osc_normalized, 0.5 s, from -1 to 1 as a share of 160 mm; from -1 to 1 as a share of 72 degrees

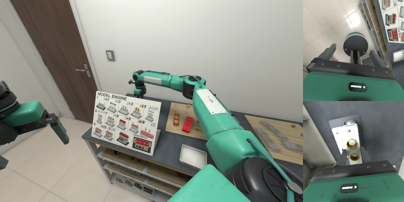R 753 -337 115, -1 0 -100, 59 -81 -1, 43. L 411 123 317, 0 0 -100, 0 -100 0, 110. Base. Head -32 33. Camera 131 -48 563, 71 -44 -55, -53 -85 0

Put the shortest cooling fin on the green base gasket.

[0.000, -0.003, -0.206, 0.000, 0.000, 0.000, 0.39, 0.000, 0.000, 0.000, 0.000, 0.000, 0.000, -1.00, 0.000, 0.000, 0.000, 0.000, 0.000]
